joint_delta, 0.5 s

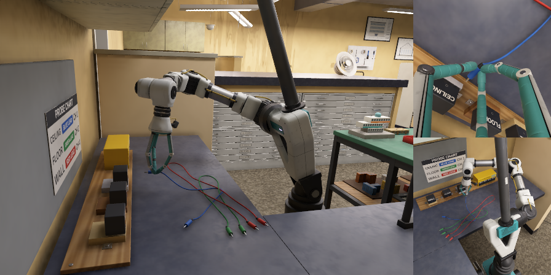R joints 133 23 -101 90 -74 82 139, 630 31 818, 11 7 -99, -28 96 4, 4, tips 0 -17 198, 3 1 199, -5 2 200. Torso joints 104. Base. Camera 624 1034 1223, -17 -95 -26, -99 16 3

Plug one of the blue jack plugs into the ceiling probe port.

R475485482422484496496514t500515495i478488489m524487488 B500500500
